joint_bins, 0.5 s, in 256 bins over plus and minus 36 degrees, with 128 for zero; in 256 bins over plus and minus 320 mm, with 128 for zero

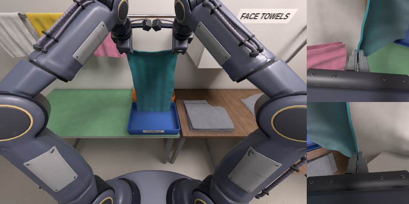R joints -29 21 15 54 -47 79 -59, 557 -96 458, 71 0 -70, 70 0 71, 3. L joints -25 21 18 54 -48 79 -60, 559 106 458, 71 0 -71, -71 0 -71, 3. Torso joints 387. Base. Head 0 45. Camera 54 0 623, 71 0 -71, 0 -100 0

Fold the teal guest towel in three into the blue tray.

129 119 128 147 129 121 136 1 130 119 128 147 129 121 136 8 128 128 128 128 128 128
